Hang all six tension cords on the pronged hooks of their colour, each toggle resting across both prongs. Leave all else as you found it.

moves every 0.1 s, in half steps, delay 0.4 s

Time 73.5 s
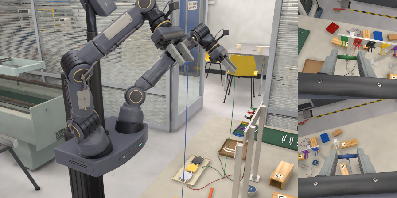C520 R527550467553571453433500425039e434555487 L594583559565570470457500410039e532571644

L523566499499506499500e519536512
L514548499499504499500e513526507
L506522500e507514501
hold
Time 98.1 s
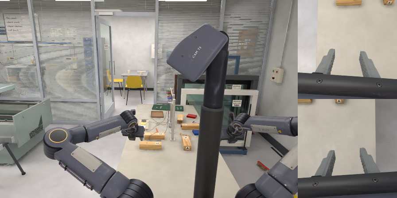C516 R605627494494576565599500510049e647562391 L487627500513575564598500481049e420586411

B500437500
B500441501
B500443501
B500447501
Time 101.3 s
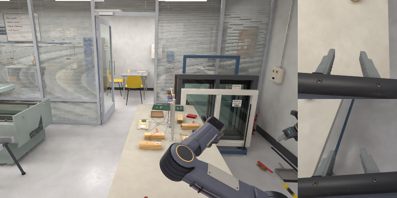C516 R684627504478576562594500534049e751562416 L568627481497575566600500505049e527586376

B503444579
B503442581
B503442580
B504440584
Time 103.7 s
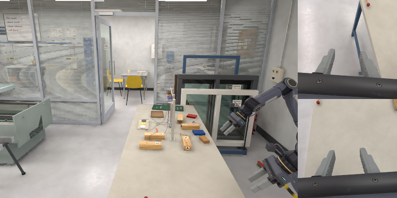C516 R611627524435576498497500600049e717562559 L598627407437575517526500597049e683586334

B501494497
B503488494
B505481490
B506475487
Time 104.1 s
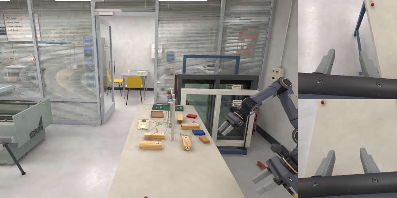C516 R609627523435576496493500600049e714562561 L600627405436575515522500597049e687586335

B508469484
B509464482
B510458479
B511453477
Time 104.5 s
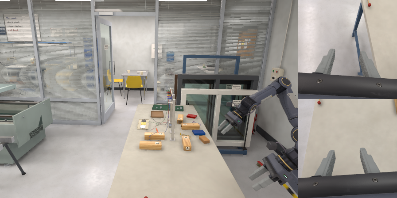C516 R610627530435576497495499600049e715562567 L598627412436575516524499597049e684586341

B512448474
B513444472
B514441470
B514438469
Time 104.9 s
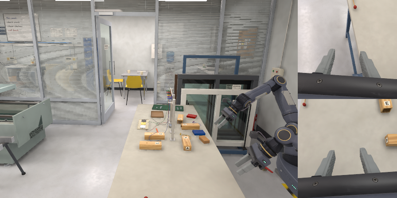C516 R611627553435576501500500600049e719562584 L594627436437575520529500596049e676586361

B515434468
B515432467
B515430465
B515430465
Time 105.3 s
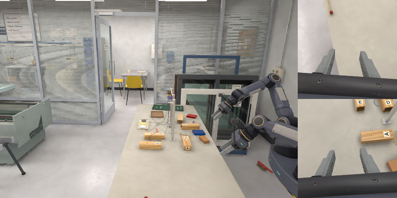C516 R618627593435576507510500599049e730562617 L589627478439575526539500592049e662586400

B516429464
B516429464
B516432466
B516432467
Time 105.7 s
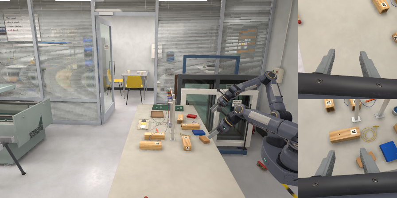C516 R628627630436576513519500598049e739562640 L589627518442575531547500588049e655586428

B515434468
B514437469
B513440470
B512445472
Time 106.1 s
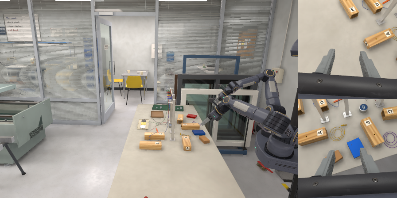C516 R644627672437576519529500596049e756562670 L593627565446575537556500583049e649586469

B512449475
B511455478
B510460480
B508466482
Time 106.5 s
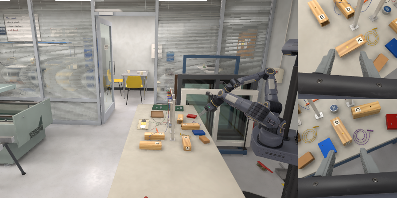C516 R664627712440576526539500592049e777562701 L602627611450575542564500577049e648586514

B507470485
B506476488
B504483492
B502490495
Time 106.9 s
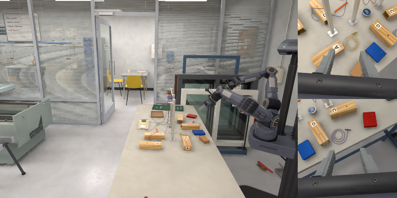C516 R677627734441576529545500589049e787562713 L609627637452575545569500573049e649586532

B501496498
hold
hold
hold
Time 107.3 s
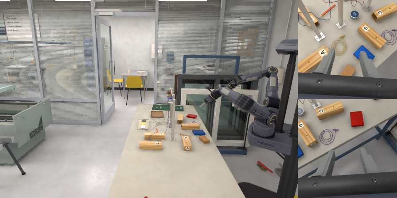C516 R686627747443576532548500588049e795562722 L615627653454575547572500570049e650586547

hold
R483520500500502500504 L492520507500494500504
R464544500 L482544515499490498500
R446564503500504500500 L471562526499486498500
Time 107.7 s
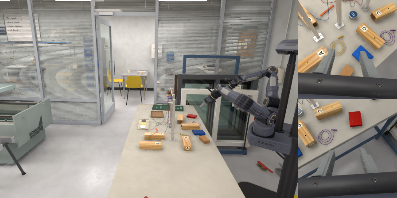C516 R687627748443576532548500587049e796562723 L615627654454575547572500570049e650586548

R437576504501506502500e424550560 L468572529499482498500e460530549
R432582501501506502500e416562561 L466580529499478498500e457540556
R430584502501506502500e413568553 L464584530497478499500e456546561
R433580503501506502500e415570542 L463582528497480499500e462550559
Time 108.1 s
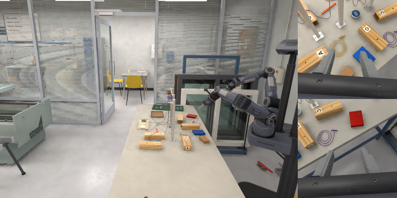C516 R681634748443576533550500587053e791564727 L612634656453576545568499573049e648587551

R432582501501506502500e413576536 L464584530499478498500e464556560
R430582502501506502500 L464584530499478498500e468560563
R431582504501506502500 L464582530499480498500
R431584504501506502500 L464584530499480498500
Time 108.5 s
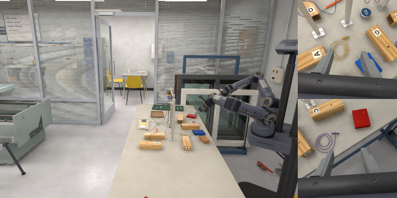C516 R666652749444575535553500585053e773576739 L604652663448577536556500583053e639594563

R431582504501506502500 L463584528497478499500
R433580503 L467580527497478499500
R437574504501504502500 L471570526499482498500
R450560503501506502500 L478556521500486500500e498548546
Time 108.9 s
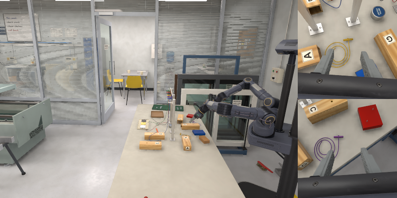C516 R648673750446575538557500582053e750597745 L594673671444579525540499592053e631610579

R469538503 L483536513500490500500e500538528
R486518503 L493518505
hold
R502498499
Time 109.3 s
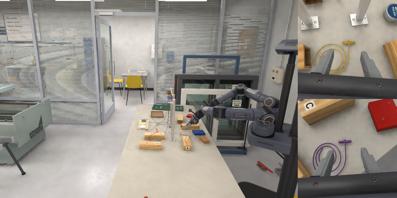C516 R634690750447575540560500580053e735611742 L587689676442580516527500596053e629621592

hold
R501500502 L498500501
R491512510 L487512505501500502500
R478524516 L477528508501500504500
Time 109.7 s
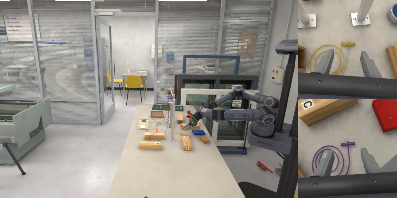C516 R632692751447574540561500579053e733614742 L586691677442580515525500597053e629623593

R470532522 L469536509502500506500
R470532522 L467536508502500506500
R477532519 L470534507502498506500
R484528514 L481530505
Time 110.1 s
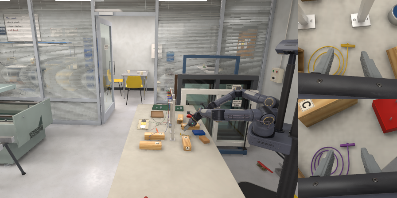C516 R630695753447574540561500579053e731617741 L583695678441579515525500597053e629626595

R490522508 L491522503501500502500
R495518504 L494516502
L498508501
hold
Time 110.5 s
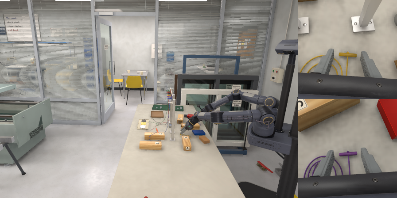C516 R624702757447575540561500579053e727622738 L577702680438577516524500597053e630630598

hold
hold
R502500499500500500460 L502500499500500500460
R502500499500500500460 L502500499500500500460
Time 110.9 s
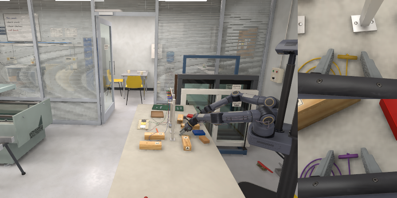C516 R623705758447574541561500579053e725626737 L576705680438577516524500597053e630633600

R502500499500500500460 L502500499500500500460
hold
L503500501500500500460
R503500501500500500460 L502500499
R503496501500500500490 L502496499
R503472501500500500490 L502472499
R502444499500500500490 L502440499
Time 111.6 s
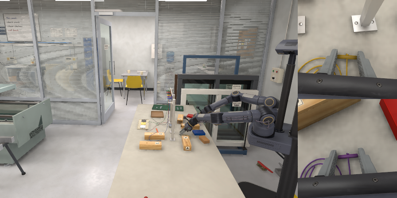C516 R623705757447574541561500579039e725626737 L575705680438577515524500597039e630633600

R501416497e514458508 L502410499
R502400499 L502396499
R503392501 L502390499e500448487
R504392499 L504388499
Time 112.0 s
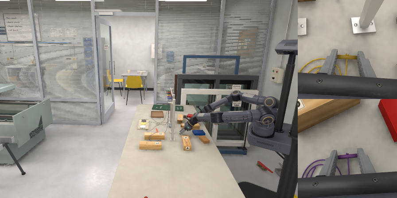C516 R623701758447575540561500579039e725624737 L575701680438577515524500597039e630632599

R508394497 L505388496
R511396496 L509390497501502502500
R517394494501502502500 L515392495
R523394494 L520392491501502502500
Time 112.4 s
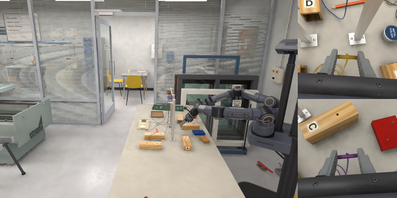C516 R623680758447575541561500579039e728613739 L576679680438577516524500597039e630620596

R530396493500504500500 L526390489501504502500e513450483
R536402493500504500500 L527394486500504500500e515454482
R540404492502504499500 L531396485500504500500e517452481
R545404490500504500500 L536396483501506502500
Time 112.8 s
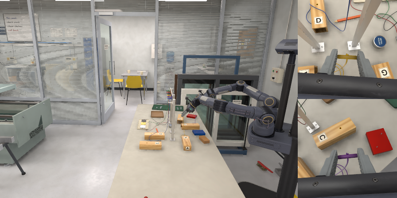C516 R626657757447574541561500579039e733599739 L578655679437576516525500597039e631606593

R549404488501504502500 L537396480501506502500
R549406488501506502500 L537400480501504502500
R549408488500506500500e538458486 L538400482501504502500
R550408490502504499500e539462486 L537400480501506502500
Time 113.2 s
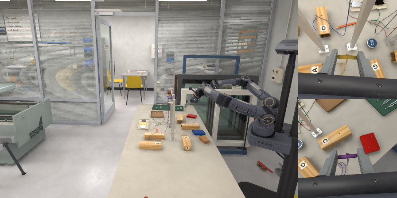C516 R634635755448574543564500577039e741587737 L584632676437576519529500596039e634594589

R552406490503504501500e540460481 L537398480501506502500
R551406488501506502500 L537398480501504502500
R550408490500506500500 L538400482501504504500e526464495
R550408490500506500500 L538400482501506504500e525468497
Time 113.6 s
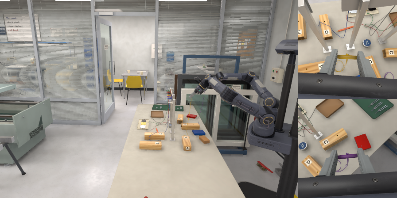C516 R644614753449573545566500575039e751575734 L592610672437574522533500594039e640582584

R549408488 L537398480501506502500e528466500
R551404488503504501500 L539396479501506502500e530464506
R551406488503506501500 L540400481501504502500e529466509
R551404488501506502500 L540400481501504502500e531466514
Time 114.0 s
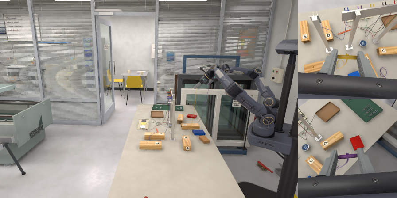C516 R656592751450572548570500572039e763564728 L601585667436573526537500593039e648571580

R549408488500506500500 L538402482501506502500e530468519
R551406488502506499500 L534406481501506504500
R549408488503506501500 L529426485
R547416489 L521450488501502502500
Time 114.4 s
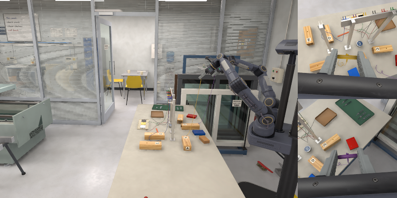C516 R666573748451571550572500570039e768559723 L609565664437572528541500591039e653565581

R537434491500504500500 L511472494
R525454493
R514476497
hold
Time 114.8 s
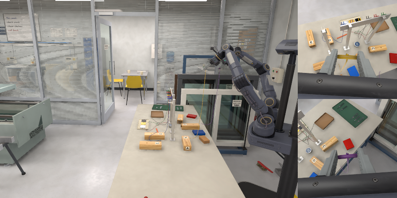C516 R677553746453571553574500567039e770554717 L615547661437571531544500590039e659559585

hold
hold
hold
hold
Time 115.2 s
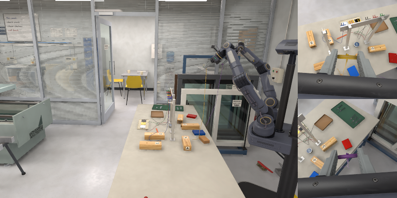C516 R681545745454571553575500566039e770552714 L616545660437571531544500590039e661558586

hold
hold
hold
hold
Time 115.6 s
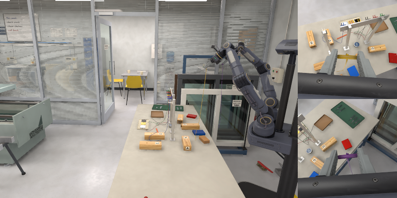C516 R681545745454571553575500566039e770552714 L616545660437571531544500590039e661558586

hold
hold
hold
hold
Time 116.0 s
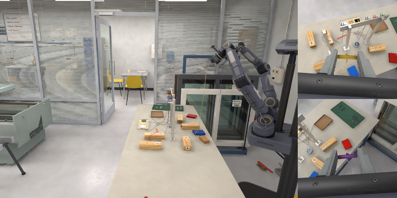C516 R681545745454571553575500566039e770552714 L616545660437571531544500590039e661558586

hold
hold
hold
hold
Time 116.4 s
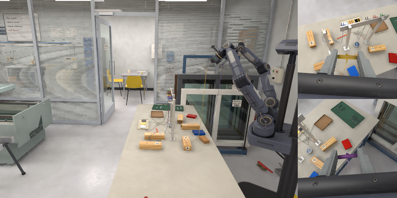C516 R681545745454571553575500566039e770552714 L616545660437571531544500590039e661558586

hold
hold
hold
hold
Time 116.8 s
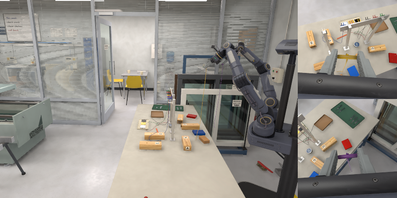C516 R681545745454571553575500566039e770552714 L616545660437571531544500590039e661558586

hold
hold
hold
hold
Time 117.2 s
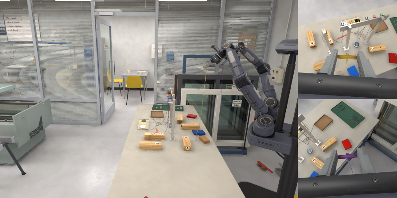C516 R681545745454571553575500566039e770552714 L616545660437571531544500590039e661558586

hold
hold
hold
hold
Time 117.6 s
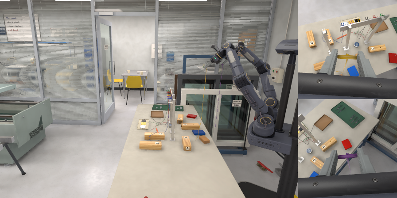C516 R681545745454571553575500566039e770552714 L616545660437571531544500590039e661558586

hold
B499501500
B498505501
B495510503
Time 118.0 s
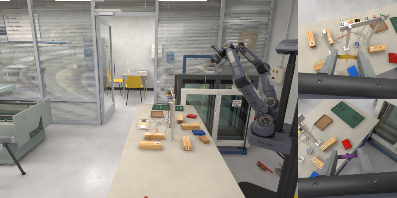C516 R681545745454571553575500566039e770552714 L616545660437571531544500590039e661558586

B492517506
B489523508
B487528509
B484533510
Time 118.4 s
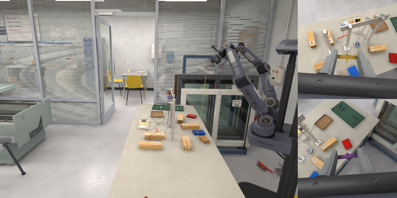C516 R680545743453571553575500566039e769552712 L615545658436571531544500590039e660558583

B481539512
B479543514
B477548516
B475551517
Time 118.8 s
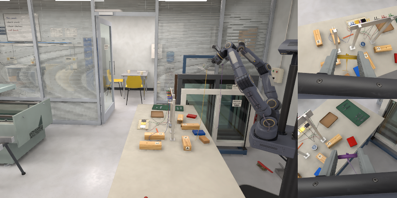C516 R675545730452571552573500568039e765552703 L612545644436571530542500591039e659558572

B473555517
B472558518
B470561520
B469561520
